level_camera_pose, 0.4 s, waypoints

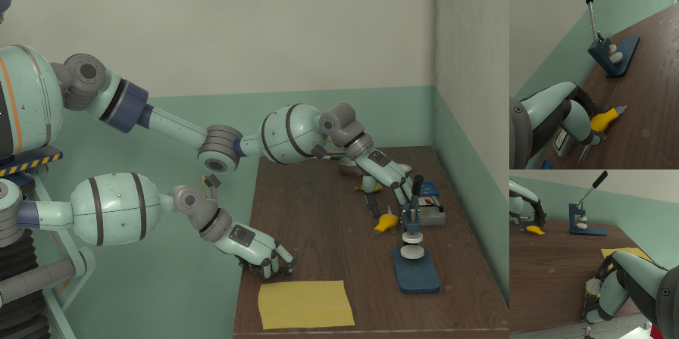R -14 684 1271, 20 91 36, 88 0 -48, 26, tips 20 19 106, 18 76 106, 6 45 64, -10 44 56. L 236 655 1440, 13 99 7, -76 5 64, 45, tips 15 -17 125, 21 -77 126, 4 -77 125, -12 -77 122. Camera 680, -2 35 94, 100 6 0
R496671568520591536588500452026t500500500i500500500m500500500r500500500 L559664610513599507424505564045t500500500i500500500m500500500r500500500

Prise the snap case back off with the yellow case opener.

R496675568519591536587501452011t499524492i502479493 L559665610513599508424505565045
